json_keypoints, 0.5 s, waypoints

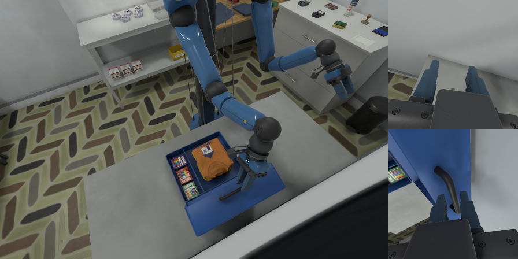R 755 -340 1183, 29 -45 -84, 94 -4 34, 23. L 652 299 1198, 82 8 -57, 10 -100 0, 46. Base. Camera 862 -535 1823, -52 20 -83, 46 88 -8
{"right": {"points": [720.4, -285.9, 1284.6, 735.0, -339.2, 1175.8, 775.8, -340.8, 1190.8]}, "left": {"points": [553.7, 290.0, 1266.8, 654.7, 266.5, 1198.0, 648.4, 332.0, 1198.0]}, "base": [0.0, 0.0, 0.000]}

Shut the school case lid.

{"right": {"points": [728.9, -297.5, 1265.6, 742.6, -350.8, 1156.8, 783.6, -352.4, 1171.5]}, "left": {"points": [553.6, 289.7, 1266.8, 654.6, 266.1, 1198.0, 648.4, 331.7, 1198.0]}}
